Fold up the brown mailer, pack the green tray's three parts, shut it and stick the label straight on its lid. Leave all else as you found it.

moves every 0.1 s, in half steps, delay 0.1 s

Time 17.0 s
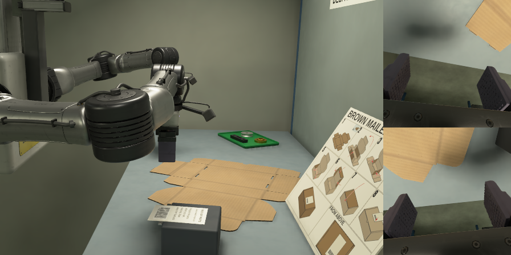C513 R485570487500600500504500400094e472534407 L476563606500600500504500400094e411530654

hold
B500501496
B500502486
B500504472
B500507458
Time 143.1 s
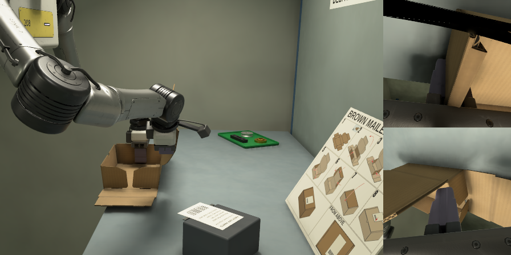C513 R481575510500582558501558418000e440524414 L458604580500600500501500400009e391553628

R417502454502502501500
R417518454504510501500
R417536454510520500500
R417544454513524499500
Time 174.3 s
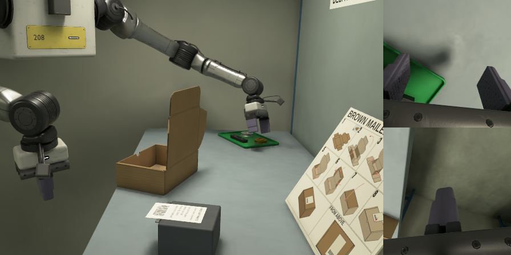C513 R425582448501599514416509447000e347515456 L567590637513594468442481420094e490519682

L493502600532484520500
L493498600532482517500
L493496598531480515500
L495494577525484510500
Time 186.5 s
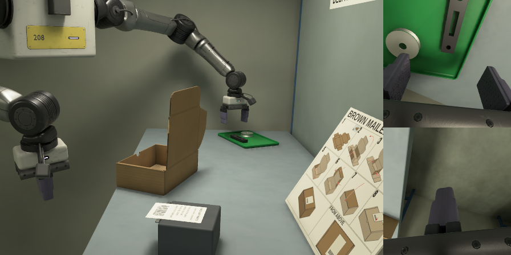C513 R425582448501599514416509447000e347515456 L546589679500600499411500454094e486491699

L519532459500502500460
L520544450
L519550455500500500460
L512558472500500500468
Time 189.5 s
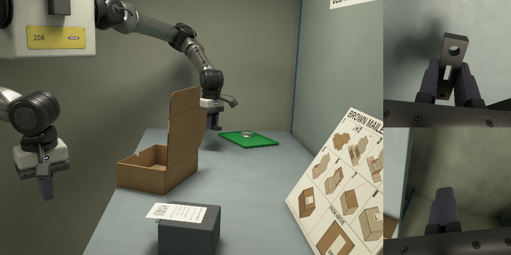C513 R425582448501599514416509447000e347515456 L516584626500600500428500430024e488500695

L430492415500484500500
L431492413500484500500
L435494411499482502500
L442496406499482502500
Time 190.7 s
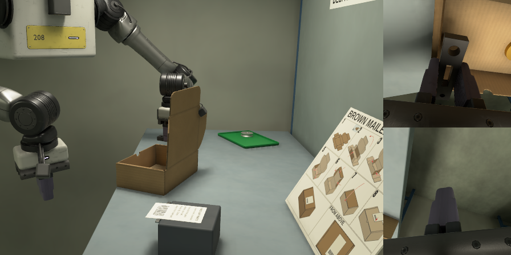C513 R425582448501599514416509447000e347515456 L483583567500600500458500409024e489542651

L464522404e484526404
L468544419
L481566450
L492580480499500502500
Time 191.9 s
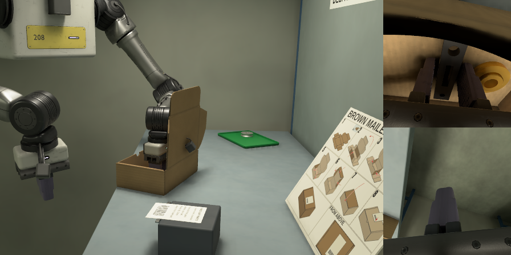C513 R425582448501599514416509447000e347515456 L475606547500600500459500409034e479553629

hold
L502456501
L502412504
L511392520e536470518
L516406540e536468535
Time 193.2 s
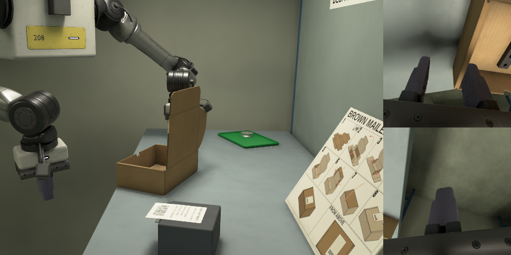C513 R425582448501599514416509447000e347515456 L490581584500600499459499409051e490536664

L544496601500500500539
L547498601
L551502599
L555506597
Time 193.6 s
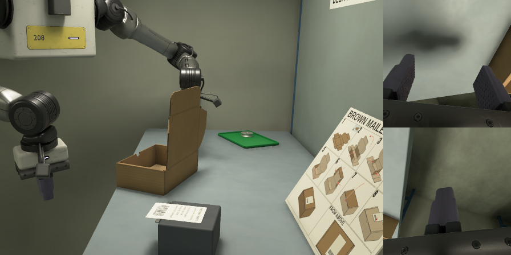C513 R425582448501599514416509447000e347515456 L499581605500600499459499409087e489520683

L557508596
L558508594
L558508594
L560508593
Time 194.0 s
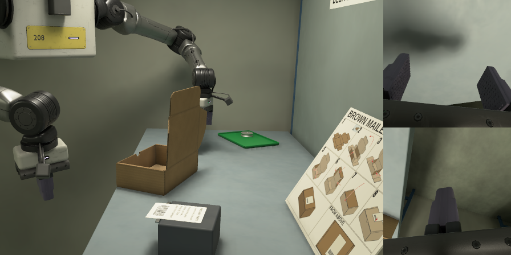C513 R425582448501599514416509447000e347515456 L511583625500600499459499409094e487504694

L560508593
L560510593
L558510594
L558510594
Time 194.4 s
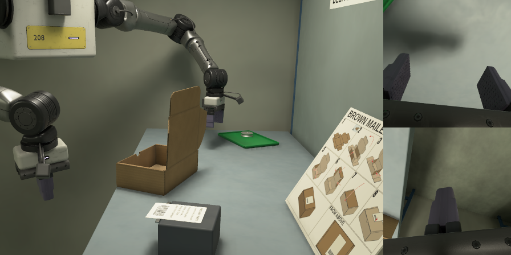C513 R425582448501599514416509447000e347515456 L524585644500600499459499409094e486491699

L558508594
L560508593
L560508593
L558510594
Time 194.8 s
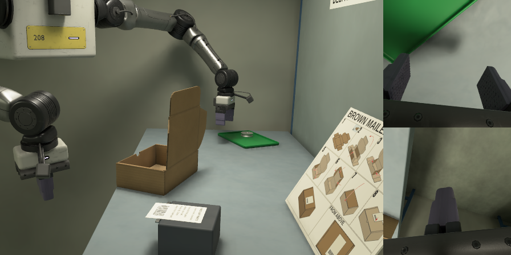C513 R425582448501599514416509447000e347515456 L536586663499600499460499409094e486487700

L558510594
L560510593
L560508593
L556508588
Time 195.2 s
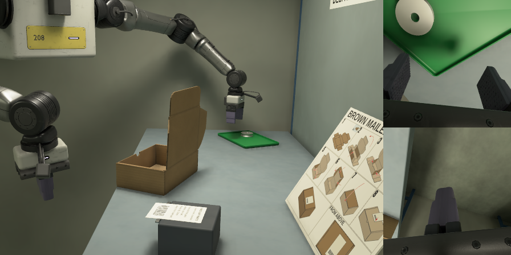C513 R425582448501599514416509447000e347515456 L549588683499600499460499409094e486491699

L534506556
hold
hold
hold
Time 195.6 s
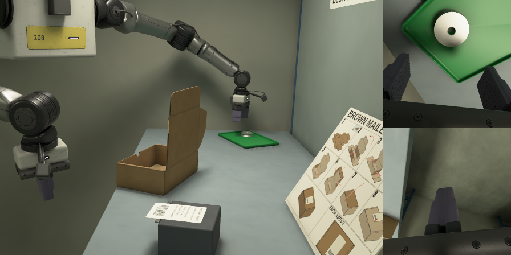C513 R425582448501599514416509447000e347515456 L555589692500600499460499409094e486498697

L519516491501500498480
L536534484
L538550477
L534554480
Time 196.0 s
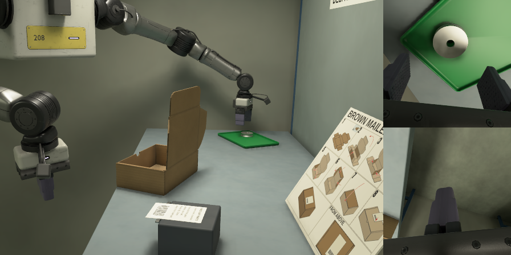C513 R425582448501599514416509447000e347515456 L559593690500600499459500409094e488505694

L521558488
L512558494
L503540500
L501516498
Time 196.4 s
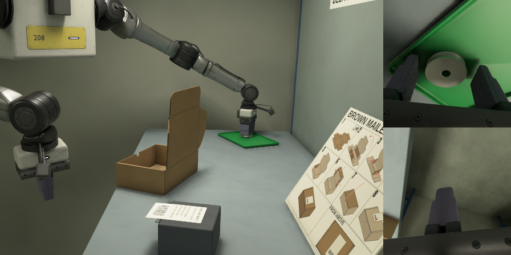C513 R425582448501599514416509447000e347515456 L563605688500600499460499409074e491519681

hold
L502500501502500501460
L500500500500500500460
L500500497500500500460
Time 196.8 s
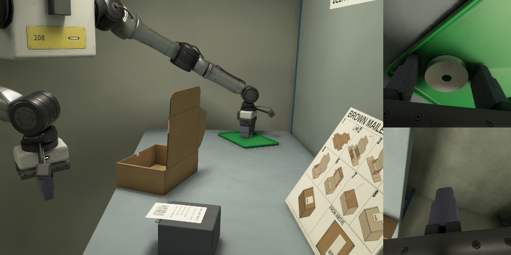C513 R425582448501599514416509447000e347515456 L563606688500600500459500409074e492520679

hold
L500500500
L500500500500500500460
L500502500500500500460
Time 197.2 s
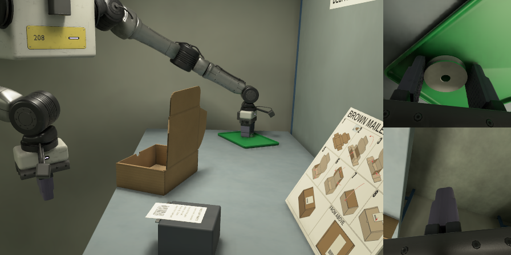C513 R425582448501599514416509447000e347515456 L563606688500600500459500409053e492520679

L500502500500500500490
L500502500500500500490
L500502500500500500490
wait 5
L498458499
L495416494e486422573
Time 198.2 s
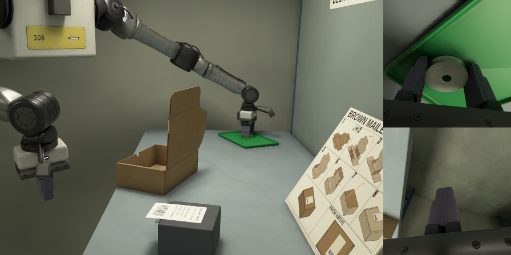C513 R425582448501599514416509447000e347515456 L563606688500600500460500409052e492520679

L482402477e483398581
L463424452
L443458424
L433482414
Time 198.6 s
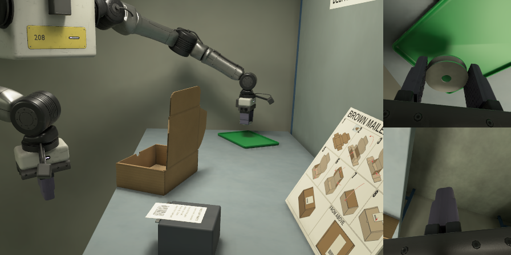C513 R425582448501599514416509447000e347515456 L559589683501600501460501409052e489503693

L433492411
L434492413
L433492411
L433492411
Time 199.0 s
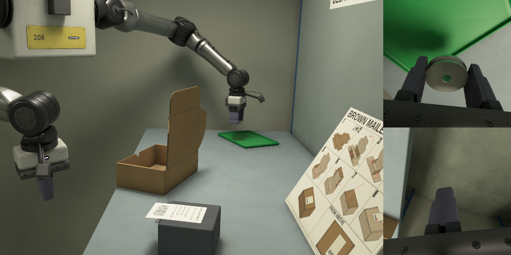C513 R425582448501599514416509447000e347515456 L546587666500600501460501409052e487493698

L433492411
L433494411
L433494411
L434494413
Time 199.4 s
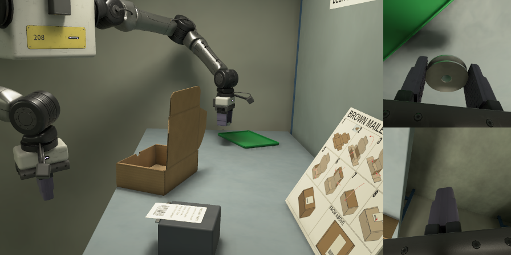C513 R425582448501599514416509447000e347515456 L532585648500600501460501409052e487492698

L434492413
L434494413
L434494413
L434494413
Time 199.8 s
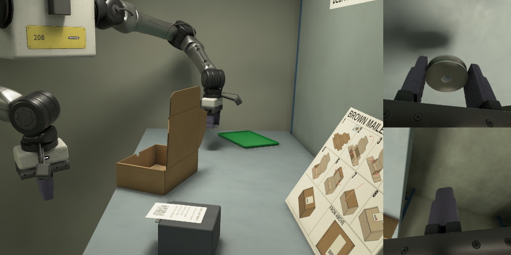C513 R425582448501599514416509447000e347515456 L518584630500600500460500409052e488499695

L436494414
L434494413e510562458
L438494410
L443496407
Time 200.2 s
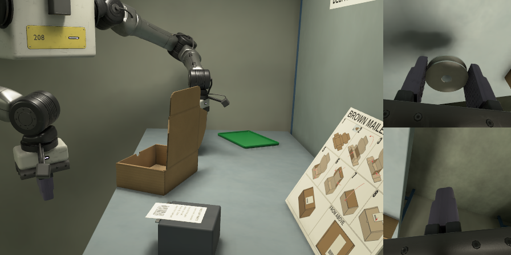C513 R425582448501599514416509447000e347515456 L504582612500600500460500409052e489512688

L450500404
L455502400
L462502398
L464502397
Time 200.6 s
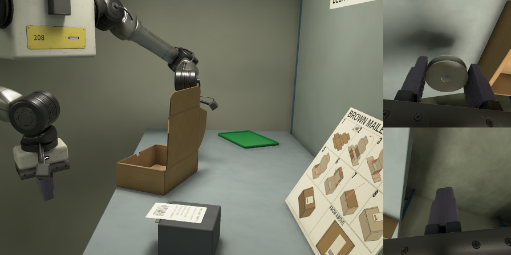C513 R425582448501599514416509447000e347515456 L493582592500600500460500409052e490528673

L462504398
L462508400
L465528410
L473550423
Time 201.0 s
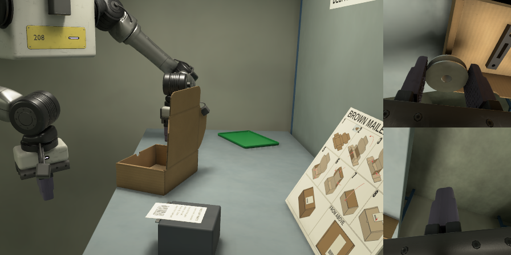C513 R425582448501599514416509447000e347515456 L485583571500600500460500409052e489540653

L482570453
L494576481
L500572500
L500560503
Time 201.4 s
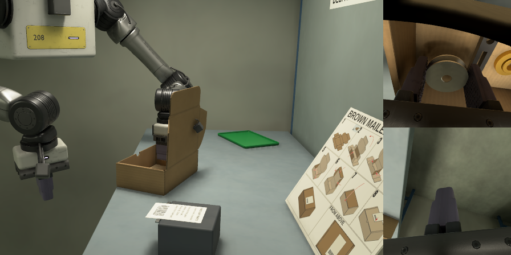C513 R425582448501599514416509447000e347515456 L481596560500600501460500409052e485548642

L500542500e494506501
L500526500500500500510
L502512501
hold
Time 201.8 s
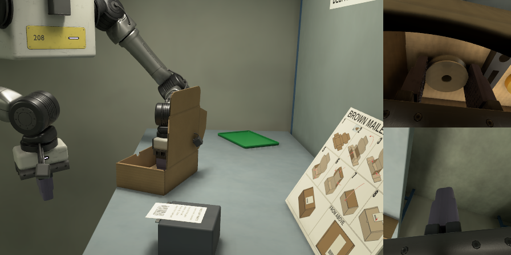C513 R425582448501599514416509447000e347515456 L481605560500600500460500409052e483550641

hold
hold
hold
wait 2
L500454500
